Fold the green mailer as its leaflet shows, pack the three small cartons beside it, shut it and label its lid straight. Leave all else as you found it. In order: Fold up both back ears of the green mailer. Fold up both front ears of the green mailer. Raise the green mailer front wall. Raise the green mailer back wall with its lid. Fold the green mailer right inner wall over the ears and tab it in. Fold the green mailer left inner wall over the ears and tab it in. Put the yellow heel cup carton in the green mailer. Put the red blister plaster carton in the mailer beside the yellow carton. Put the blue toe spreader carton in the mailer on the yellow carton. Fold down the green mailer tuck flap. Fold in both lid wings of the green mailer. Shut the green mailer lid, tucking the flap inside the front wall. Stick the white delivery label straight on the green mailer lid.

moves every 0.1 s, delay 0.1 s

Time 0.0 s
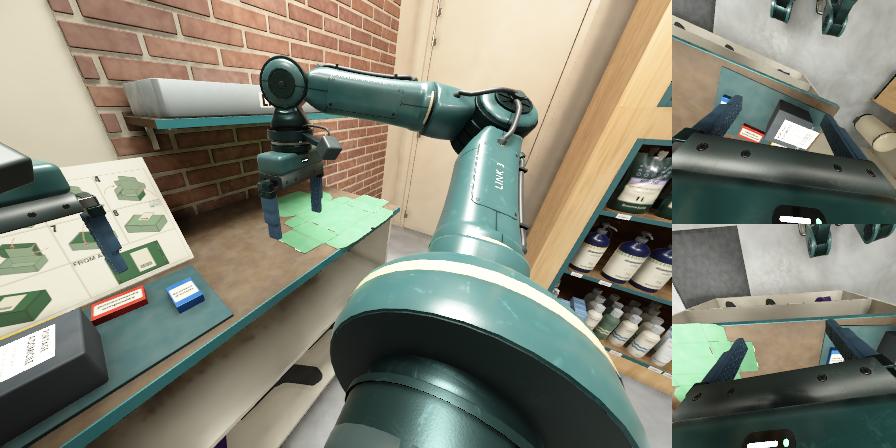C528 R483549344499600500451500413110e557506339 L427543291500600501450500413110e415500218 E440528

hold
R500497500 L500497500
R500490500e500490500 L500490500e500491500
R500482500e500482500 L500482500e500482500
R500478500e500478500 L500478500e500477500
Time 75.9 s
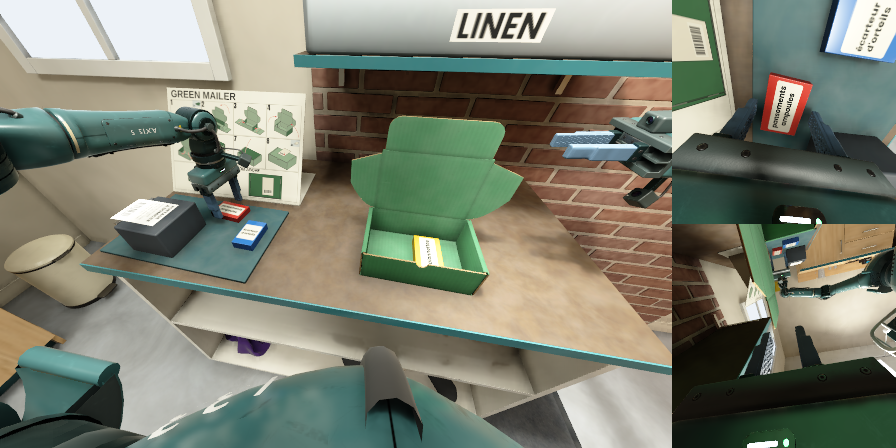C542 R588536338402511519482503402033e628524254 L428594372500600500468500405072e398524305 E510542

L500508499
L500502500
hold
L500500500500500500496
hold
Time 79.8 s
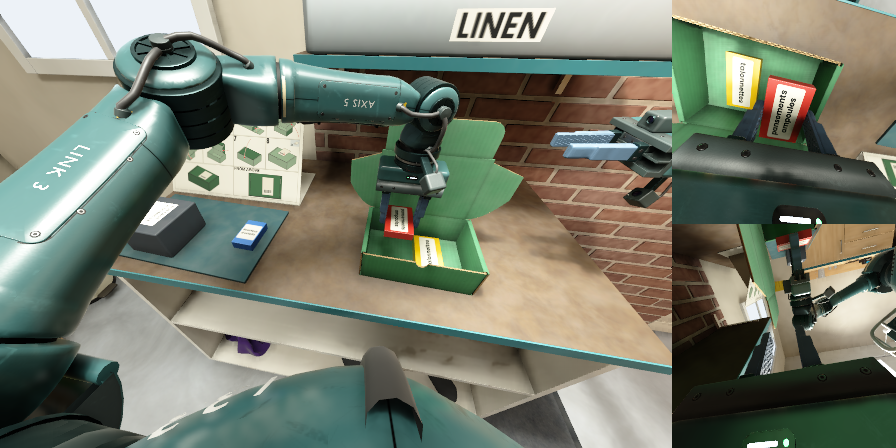C542 R588536338402511519482503402033e628524254 L533575337500600500402500522054e461514316 E510542

L499500500
L500503500
L500517500
L499533500
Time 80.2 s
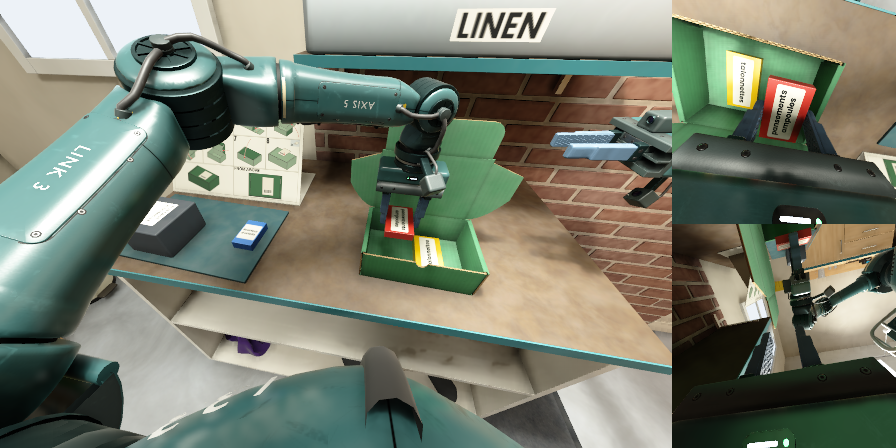C542 R588536338402511519482503402033e628524254 L533576337500600500402500521054e461514316 E510542

L499543501
L499545500
L500537500
L500525500500500500515
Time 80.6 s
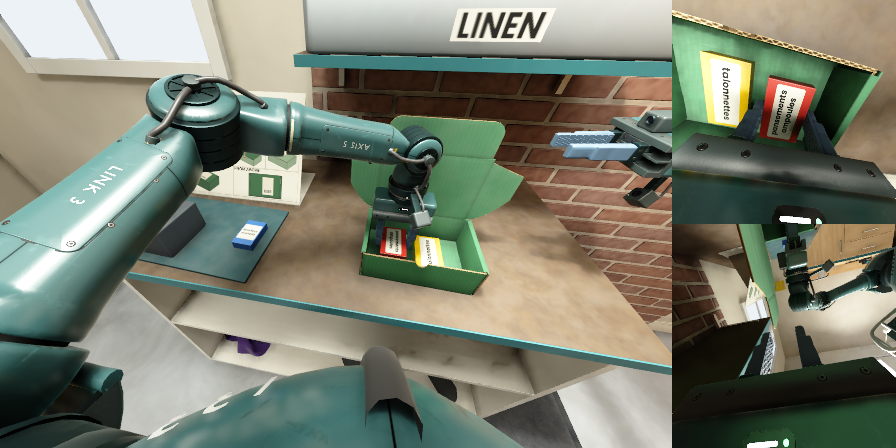C542 R588536338402511519482503402033e628524254 L533595337500600500402500521054e462524319 E510542

L500512500
hold
hold
L500500500
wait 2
L500483500
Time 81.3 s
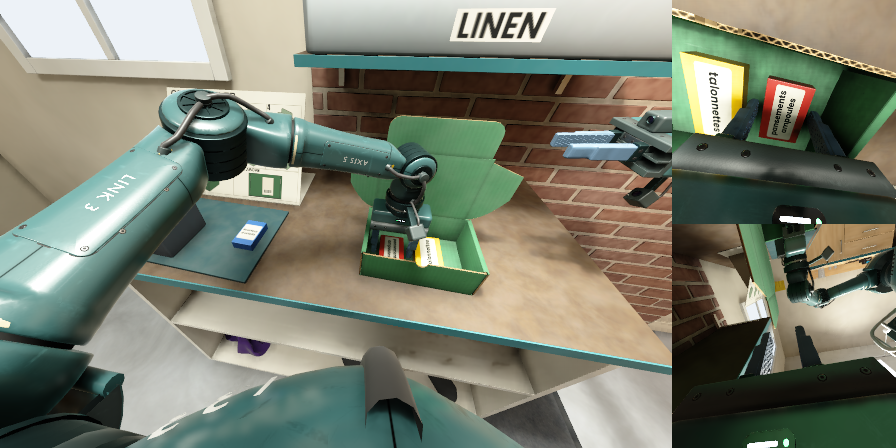C542 R588536338402511519482503402033e628524254 L533598337500600500402500521069e462525319 E510542

L500465500
L499449501e496472494
L493446501
L475457505501500500500
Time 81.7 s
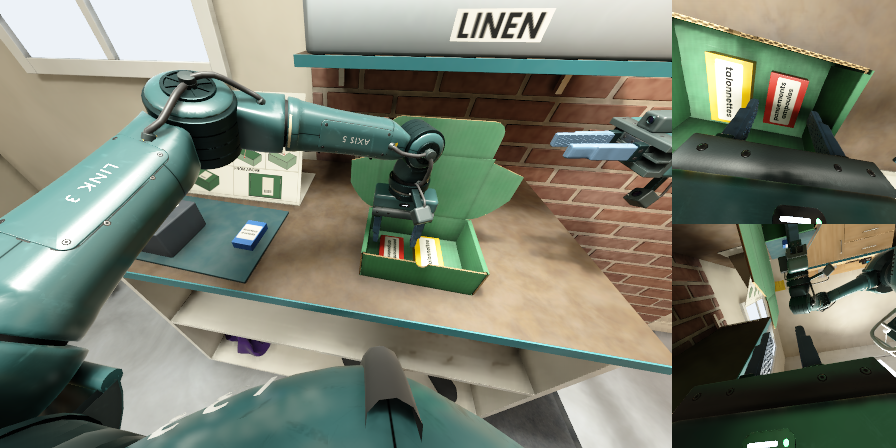C542 R588536338402511519482503402033e628524254 L532583337500600500402500521069e460516317 E510542

L454474508502500500500
L441489510502500499500
L437496510503500499500e439493496
L436501510503500500500e440496491
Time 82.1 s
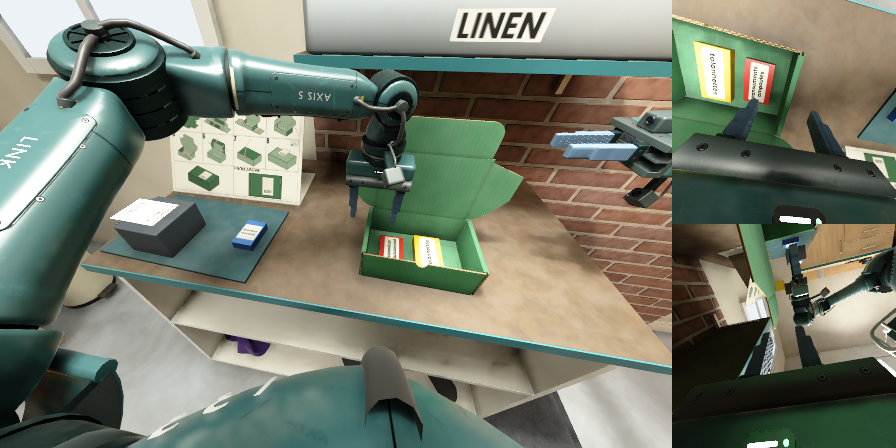C542 R588536338402511518482503402033e628524254 L516573340501600503402500521069e444511317 E510542

L436502509503500500500e442500488
L435504508503500500500e442505484
L436504507503500500500e443507480
L437508506504501499500e446512477
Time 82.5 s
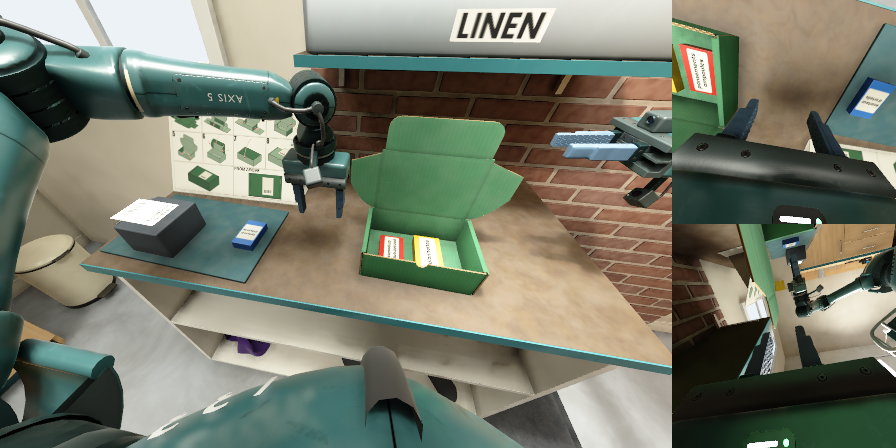C542 R588536338402511518482503402033e628524254 L486574344502600509402500521069e413512310 E510542

L438513506505501499500e447514473
L440519506506500499500
L445523506506500499500
L457525504504500500500
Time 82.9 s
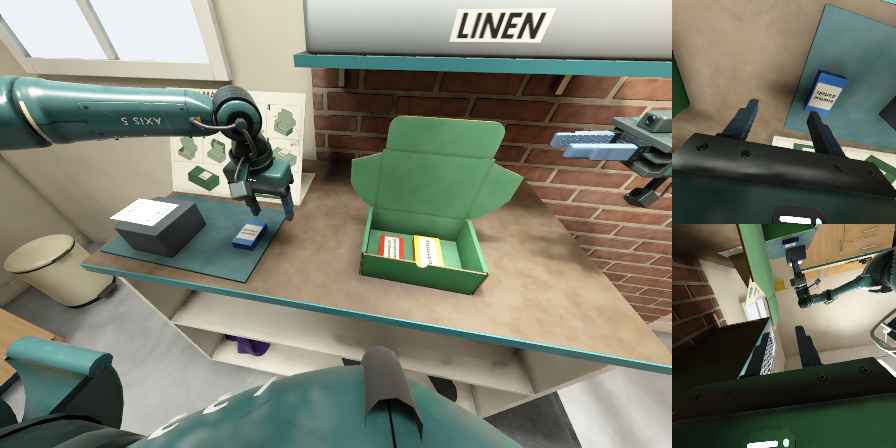C542 R588536338402511518482503402033e628524254 L463579346504599515403501522069e396517301 E510542

L469523503503500500500
L484514501
hold
L500500500
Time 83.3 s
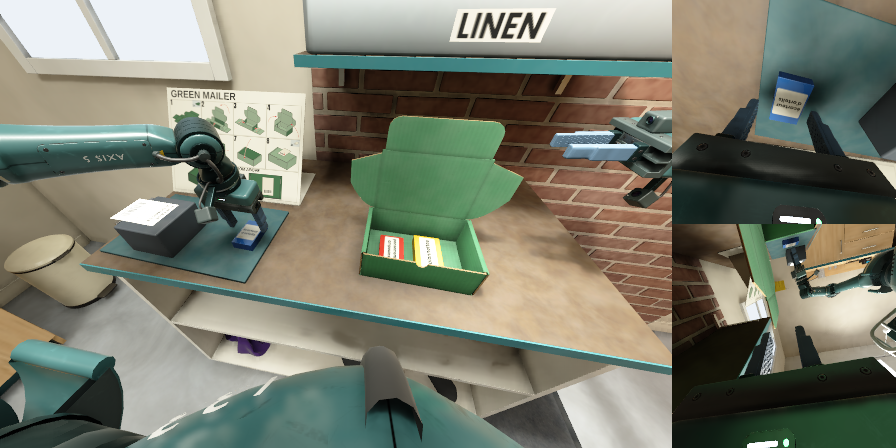C542 R588536338402511519482503402033e628524254 L450588348505598520403500522069e386524293 E510542

hold
L500501501
L499508503
L497517505500501500500
L497521504
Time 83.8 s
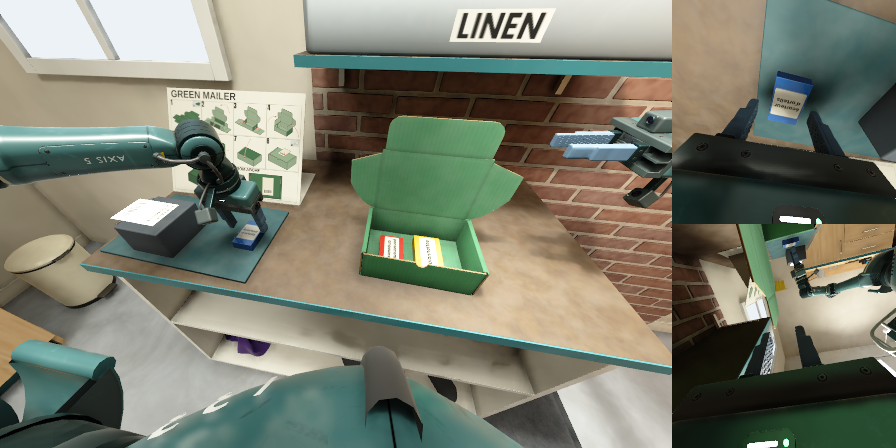C542 R588536338402511519482503402033e628524254 L449590348505598520403500522069e386526294 E510542

L498520501
L500512499
hold
L500500500
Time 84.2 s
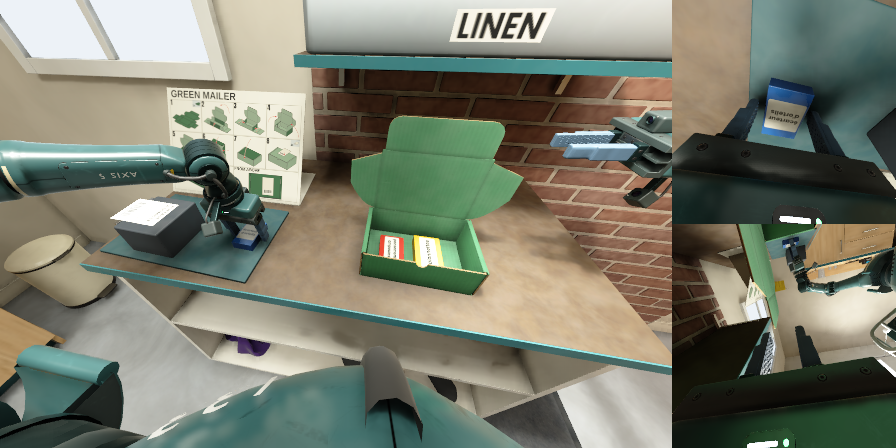C542 R588536338402511519482503402033e628524254 L449597349505598520403500523069e387527295 E510542

L500500500500500500496
hold
hold
L500500500500500500496
hold
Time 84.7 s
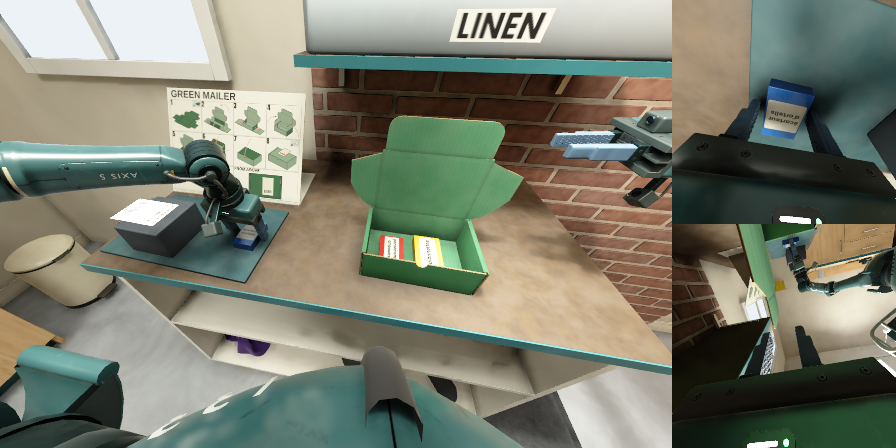C542 R588536338402511519482503402033e628524254 L448597349505598520403500523061e387527295 E510542

L500500500500500500496
hold
L500500500500500500496
hold
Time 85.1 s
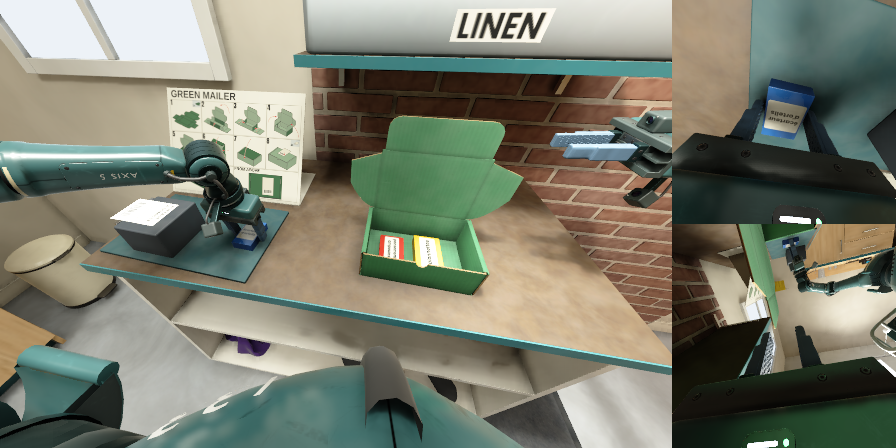C542 R588536338402511519482503402033e628524254 L448597349505598520403500523053e387527295 E510542

L500500500500500500496
hold
L500500500500500500496
hold
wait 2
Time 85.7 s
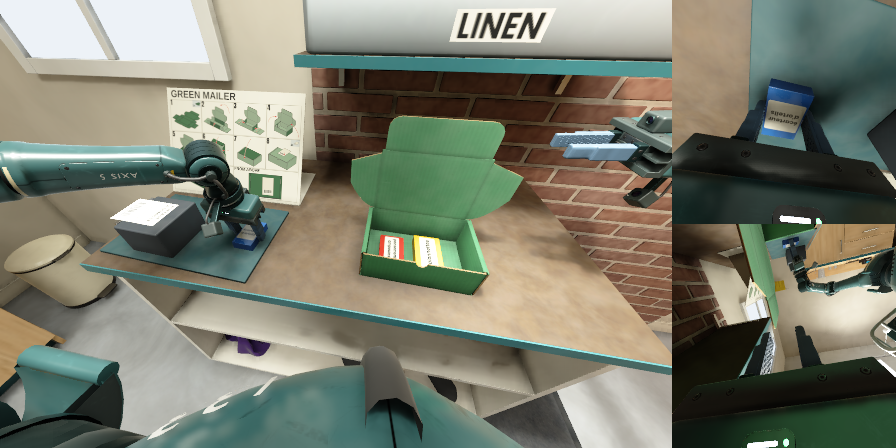C542 R588536338402511519482503402033e628524254 L448597349505598520403500523049e387527295 E510542

hold
L505482500e502490500
L512465500e506483502
L527456498e514478509
L541459496500499500500e525478518
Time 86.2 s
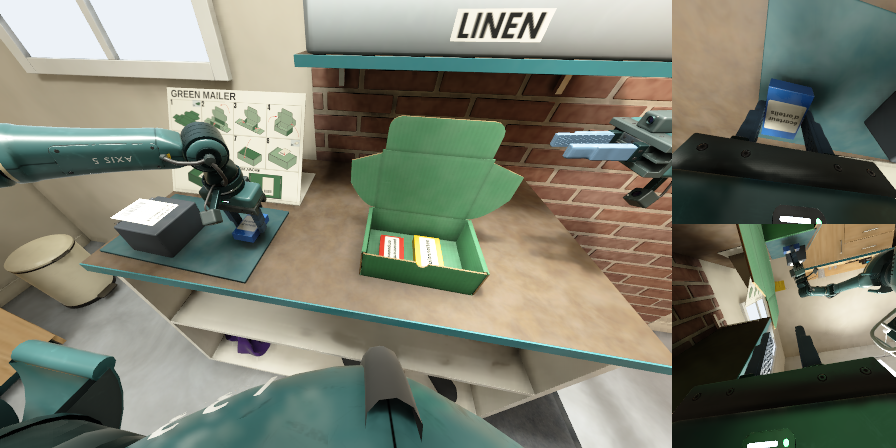C542 R588536338402511519482503402033e628524254 L452587349505598520403500523049e388524295 E510542

L555466495e536476525
L562476494e544477527
L566486493e550481527
L567492492e554485525
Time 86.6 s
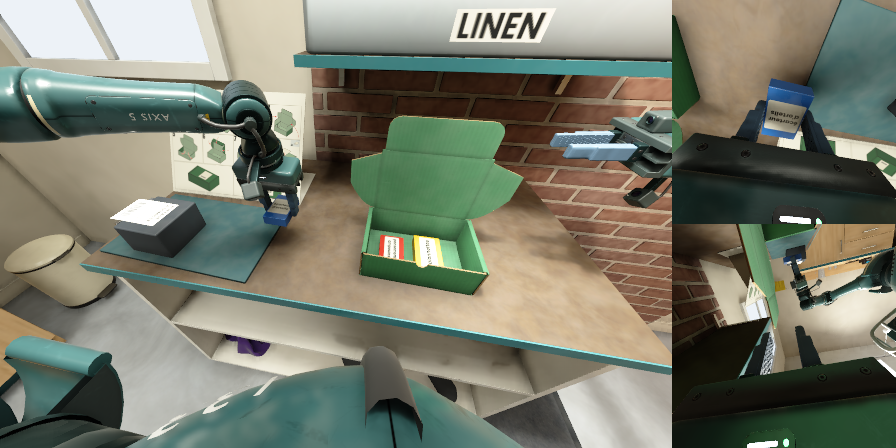C542 R588536338402511519482503402033e628524254 L479574346504598520402500522049e407512307 E510542

L567497491500499500500
L566499490
L566501489
L566501488e560497509
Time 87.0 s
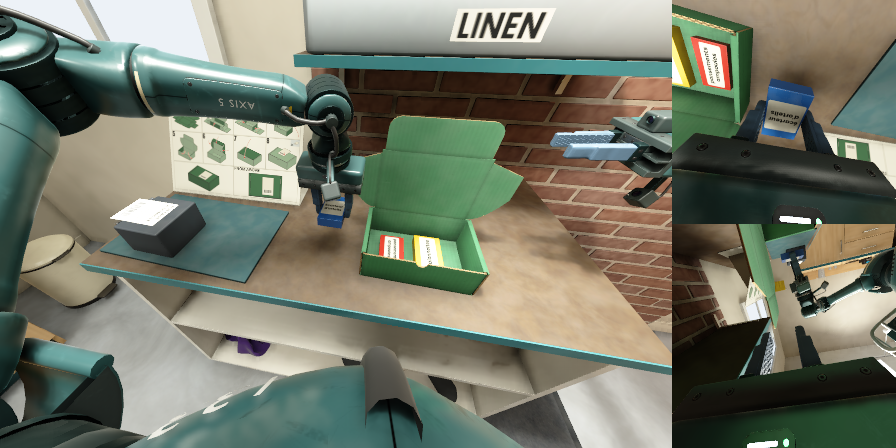C542 R588536338402511519482503402033e628524254 L506574342504598520402499521049e432509315 E510542

L566502487e561498504
L565502487501500499500
L564502487
L563502488
